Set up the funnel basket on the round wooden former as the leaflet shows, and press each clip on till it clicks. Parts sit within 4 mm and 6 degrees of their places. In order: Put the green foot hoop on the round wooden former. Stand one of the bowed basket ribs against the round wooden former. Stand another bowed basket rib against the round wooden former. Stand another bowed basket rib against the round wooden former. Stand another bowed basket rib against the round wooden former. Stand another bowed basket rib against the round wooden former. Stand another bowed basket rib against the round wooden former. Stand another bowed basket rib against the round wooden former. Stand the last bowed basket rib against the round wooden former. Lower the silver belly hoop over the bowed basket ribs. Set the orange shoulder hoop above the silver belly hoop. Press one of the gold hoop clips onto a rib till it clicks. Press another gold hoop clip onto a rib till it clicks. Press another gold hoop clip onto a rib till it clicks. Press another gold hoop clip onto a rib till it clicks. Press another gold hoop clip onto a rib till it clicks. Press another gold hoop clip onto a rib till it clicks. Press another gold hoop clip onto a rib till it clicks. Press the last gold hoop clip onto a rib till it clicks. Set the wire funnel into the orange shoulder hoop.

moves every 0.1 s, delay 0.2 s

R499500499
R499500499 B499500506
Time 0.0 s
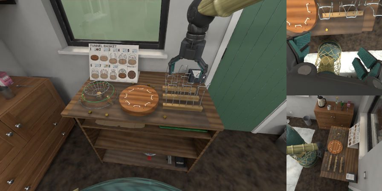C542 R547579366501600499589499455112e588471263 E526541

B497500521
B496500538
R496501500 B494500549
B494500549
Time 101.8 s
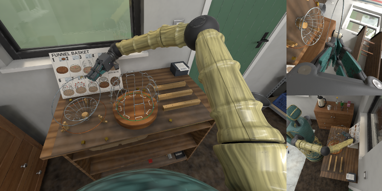C545 R433602385451527417487404477002e553543368 E491544

R506496503497501502500
R513493508494503503500
R523488513490505506500
R531484517487507508500
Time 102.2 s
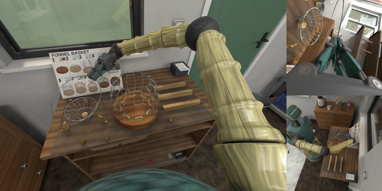C545 R435601386450523417488403480002e554543369 E491544

R538481521486508509500e546520501
R542480522485508510500
R545483518487508510500
R547487514490506508500
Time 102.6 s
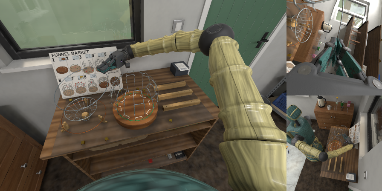C545 R449594393440502420498400499002e569549369 E491544

R549491508493503506500
R550495503496502503500e542505489
R551498500e542503487
R552499498
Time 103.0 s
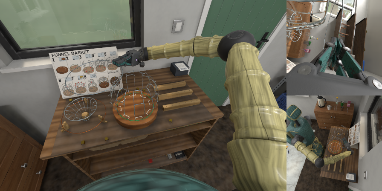C545 R469589399434485426509401512002e589554366 E491544

R551499497500499501500
R550500497
R550500498e533501484
R548501498e531502484
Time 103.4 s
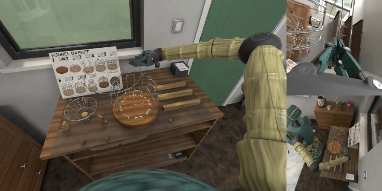C545 R492588398433484427510401512002e606554360 E491544

R538505498e524503487
R526510498e515506493
R513521499e505509499
R505530500e498513504
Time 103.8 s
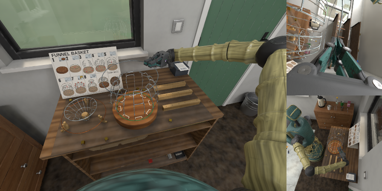C545 R510590397433484427511401512002e619554353 E491544

R501528500e497515505
R499520500
R499510499
hold
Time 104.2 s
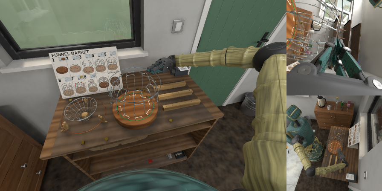C545 R513601397434484427511401513002e620560353 E491544

hold
hold
R499505499499500501500
R498511498498500502500
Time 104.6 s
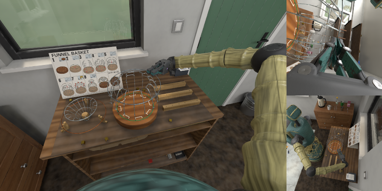C545 R513603397434484427510401512002e620561354 E491544

R498514499497500501500
R499513500
R500512499
R500512499
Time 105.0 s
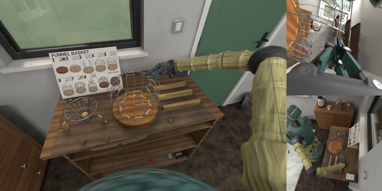C545 R512607396434481427512402515002e619563355 E491544

R499515500
R499518500
R499519499e498514503
R500519499e499514502
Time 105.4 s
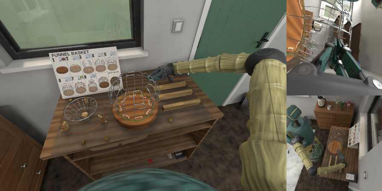C545 R513614396434481427512402515002e618566356 E491544

R500516500500501501500e498510502
R499512500
R499507499500500500500
hold
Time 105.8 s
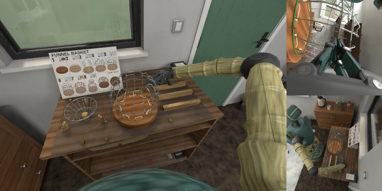C545 R513621396434480428513402515002e617571357 E491544

hold
R500499500500500499510
R500499500500500499508
hold
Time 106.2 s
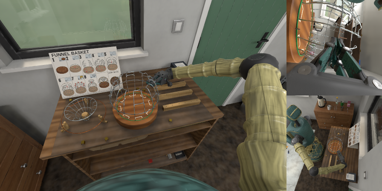C545 R513622396434480427513402515003e616572358 E491544

hold
hold
R504500505
R510500512
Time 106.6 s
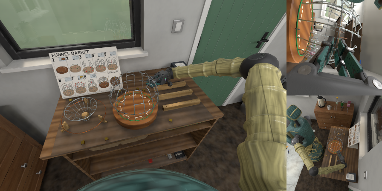C545 R513622396434481427512402515014e616571358 E491544

R514499517501500500500
R515496518503499498497
R510489511507497494500
R502481501513495489500
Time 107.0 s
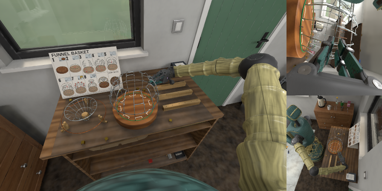C545 R517622402434482427512402514014e616572358 E491544

R495473494519493485500e497456495
R493466492524491482500e495446492
R493464492526491481500
R493464492527491481500
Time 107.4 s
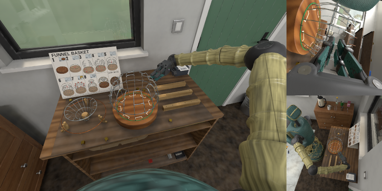C545 R518613403439510421494400492011e614560357 E491544

R493465492528490482500
R493464493529490484500e488441479
R491465490529490485500e489444476
R487467487528489486500e485445475
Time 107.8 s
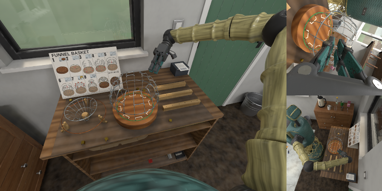C545 R516598399459555427472417452011e610533351 E491544

R477473480525487489500e481451478
R468481473520485492500e477461483
R462491468514484495500e475472490
R460498466508485498500e474480496
